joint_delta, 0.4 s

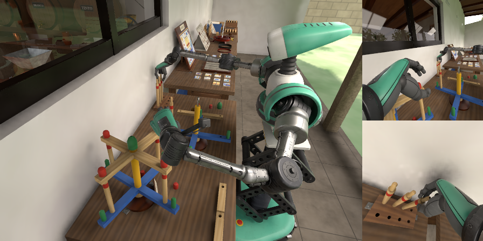R joints 90 33 -68 43 60 -63 21, 736 -343 189, 0 0 -100, 98 -18 0, 15, tips 15 32 124, 23 62 125, 6 63 125, -10 41 66, -21 39 60. L joints 36 71 -1 77 142 -84 -33, 467 385 355, -1 -76 -65, -68 48 -56, 46, tips 15 -17 124, 24 -77 126, 6 -78 125, -10 -40 66, -22 -39 59. Torso joints 248. Base. Camera 317 978 774, 17 -81 -56, -98 -22 2

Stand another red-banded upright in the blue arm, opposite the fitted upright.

R500500500501500500500485t501508498i500495499m500495499r500500498l500500498 L499500500500500500500499r500500500l500500500 B500500500
